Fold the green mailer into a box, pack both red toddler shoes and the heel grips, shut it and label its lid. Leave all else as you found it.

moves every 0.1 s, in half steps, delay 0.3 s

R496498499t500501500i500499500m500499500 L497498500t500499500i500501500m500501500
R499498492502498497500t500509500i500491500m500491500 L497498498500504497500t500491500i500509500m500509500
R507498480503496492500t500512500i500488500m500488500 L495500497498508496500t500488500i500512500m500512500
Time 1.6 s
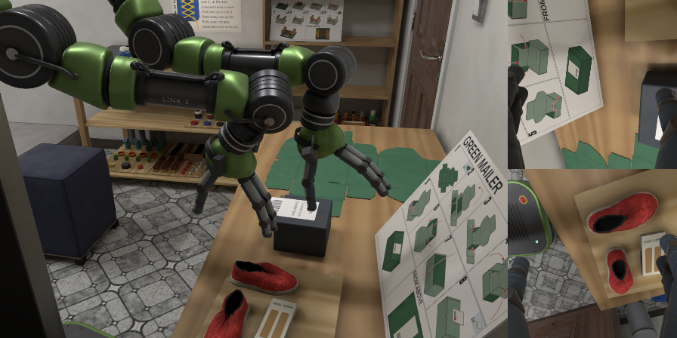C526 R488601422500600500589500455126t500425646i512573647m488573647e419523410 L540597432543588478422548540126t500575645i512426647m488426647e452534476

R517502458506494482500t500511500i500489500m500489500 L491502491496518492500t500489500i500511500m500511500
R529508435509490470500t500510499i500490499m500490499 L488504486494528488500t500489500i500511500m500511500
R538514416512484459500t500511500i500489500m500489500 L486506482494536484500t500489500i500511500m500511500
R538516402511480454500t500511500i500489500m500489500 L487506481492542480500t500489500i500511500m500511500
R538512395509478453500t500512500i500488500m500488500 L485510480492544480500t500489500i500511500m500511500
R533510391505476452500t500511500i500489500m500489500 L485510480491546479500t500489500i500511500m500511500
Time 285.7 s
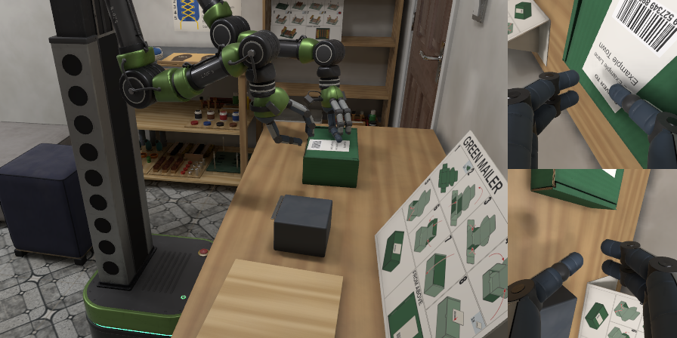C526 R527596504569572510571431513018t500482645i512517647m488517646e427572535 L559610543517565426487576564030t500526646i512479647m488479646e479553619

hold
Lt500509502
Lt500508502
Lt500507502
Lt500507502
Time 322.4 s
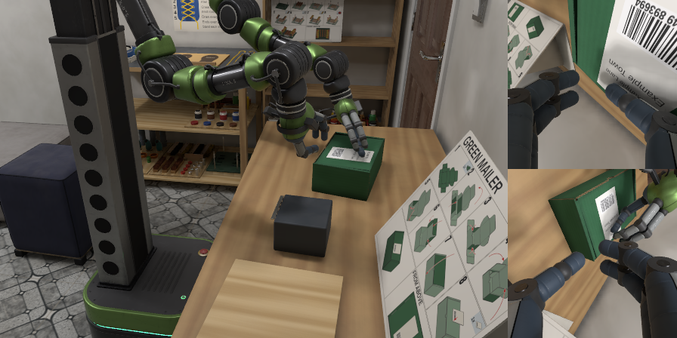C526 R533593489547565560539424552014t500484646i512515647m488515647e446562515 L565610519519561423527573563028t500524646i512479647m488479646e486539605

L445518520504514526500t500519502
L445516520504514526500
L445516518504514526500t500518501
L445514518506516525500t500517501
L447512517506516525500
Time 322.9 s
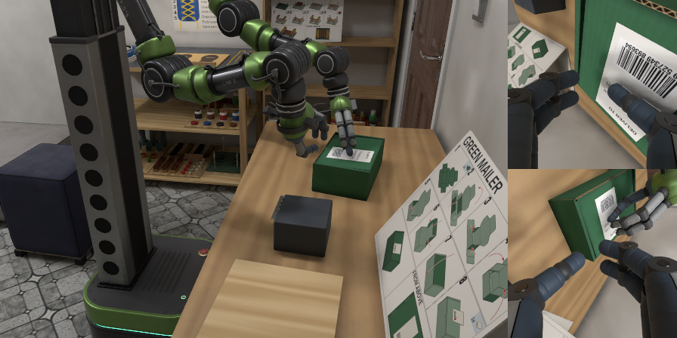C526 R533593489547565560539424552014t500484646i512515647m488515647e446562515 L558611522505564423523574563028t500524646i512479647m488479646e485541606

L447510517506516525500t500516502
L449508517506514525500t500515502
L454508513505512522500t500513502
hold
Lt500511502
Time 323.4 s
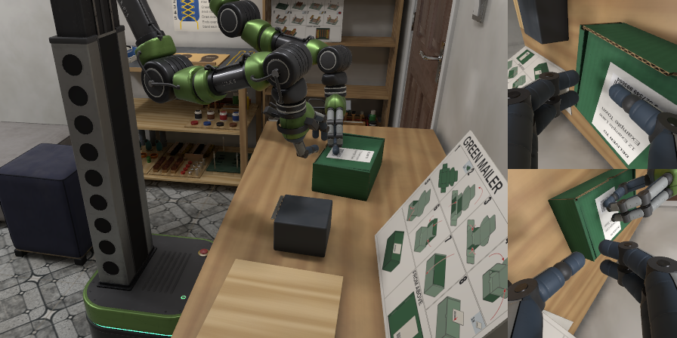C526 R533593489547565560539424552014t500484646i512515647m488515647e446562515 L549611524489566426518575563030t500526646i512479647m488479646e486540607

hold
Lt500510502
Lt500509502
Lt500508502
L497498503500500500500t500515501i500494500m500493500
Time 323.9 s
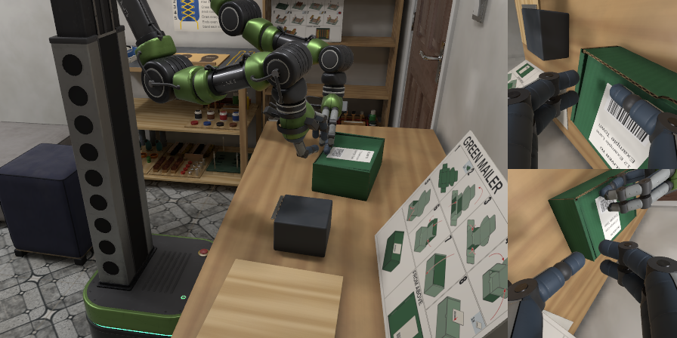C526 R533593489547565560539424552014t500484646i512515647m488515647e446562515 L545611525481566427516575564030t500526646i512479647m488479646e487540606

L493500504501500502500
L491498505t500516501
L490496508501500504500i500497500
L492488509
L494474506
L496460512t500509500
L497446522t500504500
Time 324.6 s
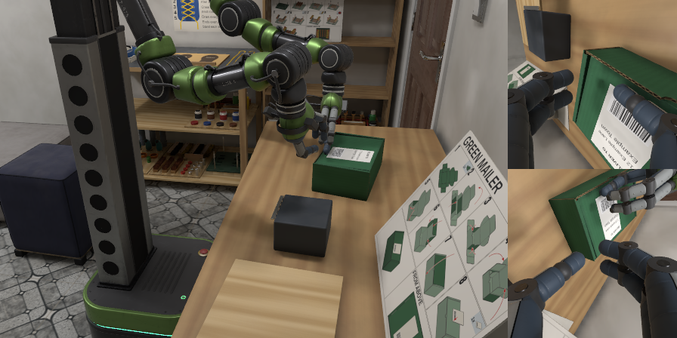C526 R533593489547565560539424552014t500484646i512515647m488515647e446562515 L545610525481566427516575564042t500532646i512473647m488472646e486540607

L496440546t500493499
L495442575t500489499
L496448602t500490499
L496454621
L496458630t500497500
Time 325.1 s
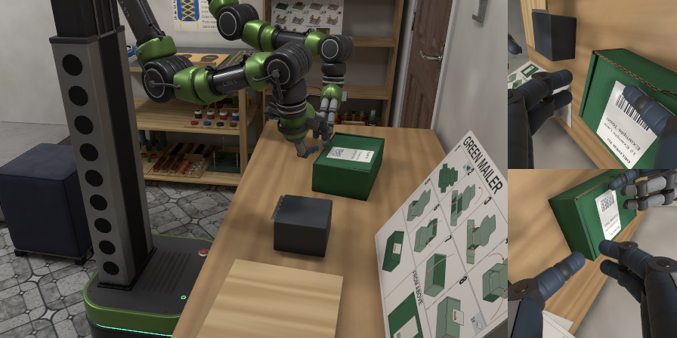C526 R533593489547565560539424552014t500484646i512515647m488515647e446562515 L545601530481566428515575565046t500535646i512472647m488472646e483546611

L494462630
L494466618
L495474594
L496482566
hold
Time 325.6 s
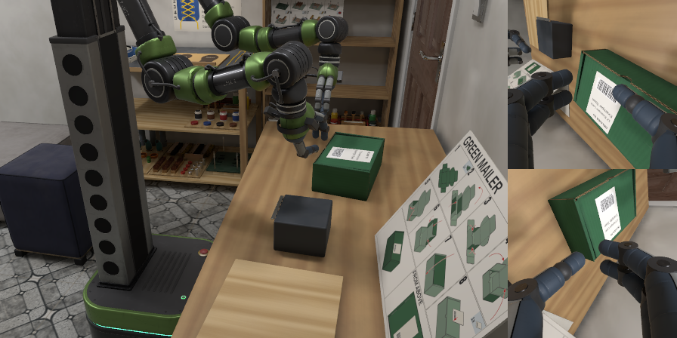C526 R533593489547565560539424552014t500484646i512515647m488515647e446562515 L544593553481566427515575564039t500529646i512472647m488472646e477556624

hold
L499496509
hold
hold
hold
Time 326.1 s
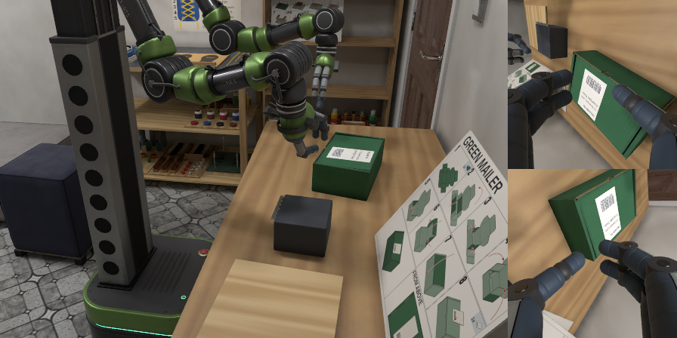C526 R533593489547565560539424552014t500484646i512515647m488515647e446562515 L544591561481566427515575564039t500529646i512472647m488472646e476558628

hold
hold
L497498503
hold
hold
L497498503
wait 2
R478490509t500492500i500508500m500508500
R454482515499500498500t500489500i500511500m500511500
R433476520498500494500
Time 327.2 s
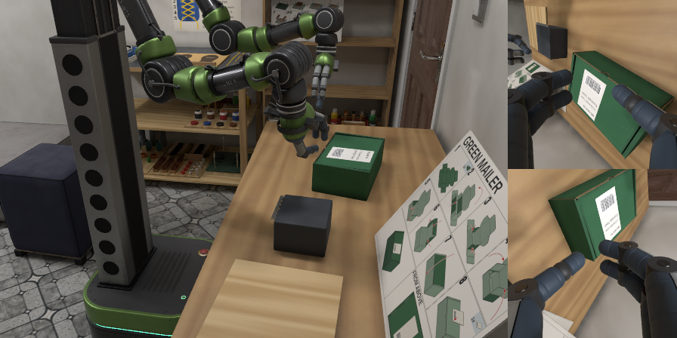C526 R533593489547565560539424552014t500484646i512515647m488515647e446562515 L544591561480566428515575564039t500529646i512472647m488472646e476558628

R423472523497500490500
R421470524496500487500
R425472522495502485500
R445478518
hold
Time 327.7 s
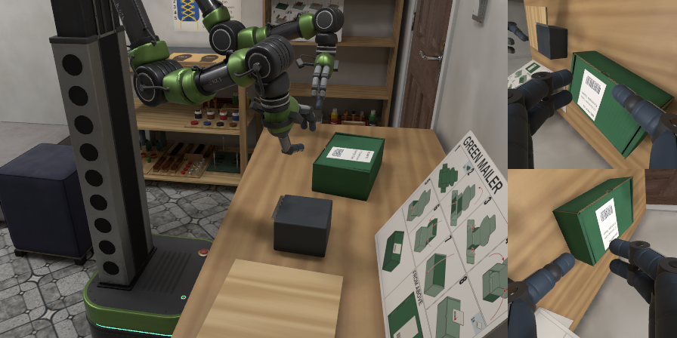C526 R523589492549564559536423553035t500473646i512526647m488525647e437567520 L544591561480566428515575564039t500529646i512472647m488472646e476558628

hold
hold
hold
hold
hold
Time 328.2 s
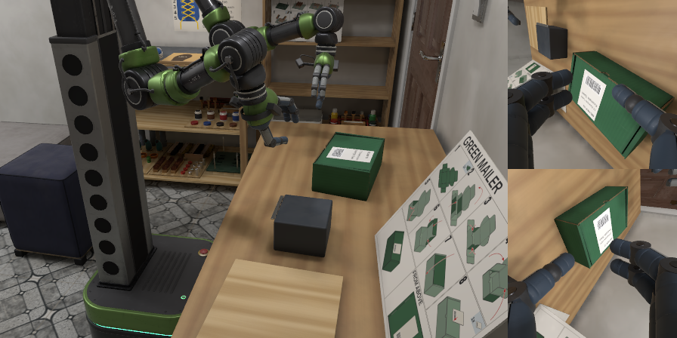C526 R516587494553562557533422554036t500473646i512526647m488526647e431570524 L544591561480566428515575564039t500529646i512472647m488472646e476558628

hold
hold
R497498503
hold
hold
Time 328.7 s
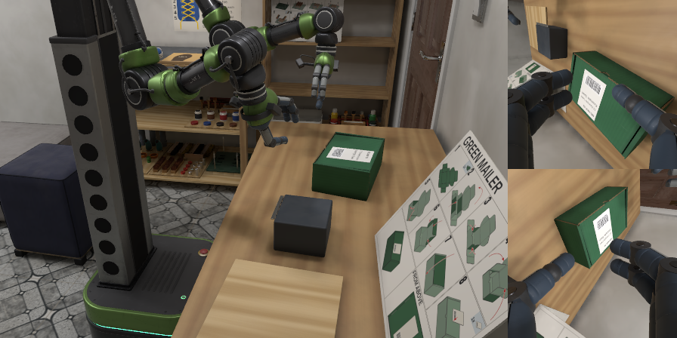C526 R516587494553562558533422554036t500473646i512526647m488526647e431570524 L544591561480566428515575564039t500529646i512472647m488472646e476558628

hold
hold
hold
hold
hold
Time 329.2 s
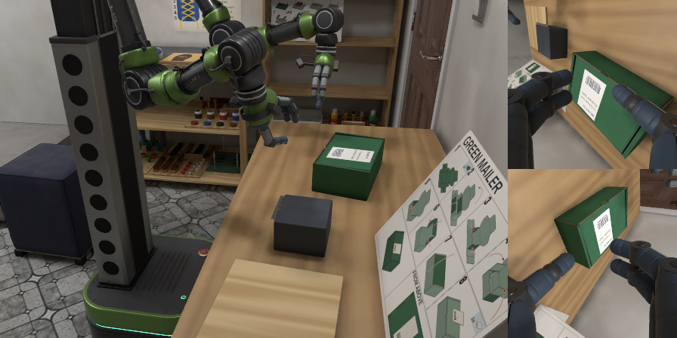C526 R516587494553562558533422554036t500473646i512526647m488526647e431570524 L544591561480566428515575564039t500529646i512472647m488472646e476558628

done
